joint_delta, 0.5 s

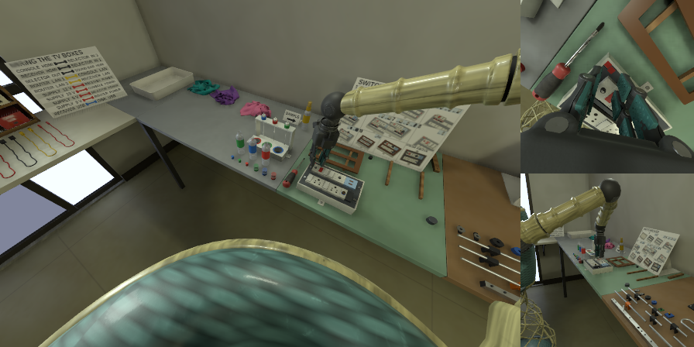R joints 120 26 52 108 -64 -63 -131, 678 -46 76, -8 -1 -100, 27 -96 -1, 27. Torso joints 579. Base. Camera 123 24 602, 60 20 -77, 31 -95 0

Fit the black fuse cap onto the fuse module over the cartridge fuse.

R502554470462492495505500 B500500500
